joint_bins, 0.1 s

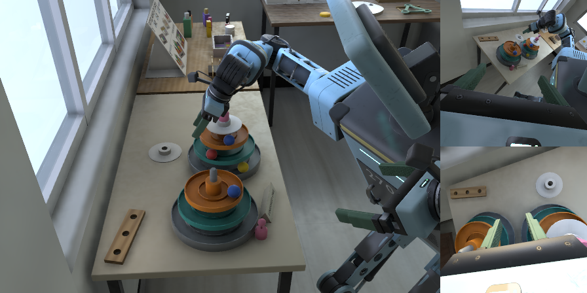R joints 14 95 35 129 -103 90 68, 445 -448 993, 44 -23 -87, -47 -88 0, 50. L joints 112 46 -25 113 -62 86 10, 414 152 1211, 13 -85 -52, -94 -27 20, 110. Torso joints 341. Base. Camera 833 479 1649, -36 -73 -58, -89 46 -1

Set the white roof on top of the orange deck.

128 128 128 128 128 128 128 117 128 128 128 128 128 128 128 255 128 127 117 128
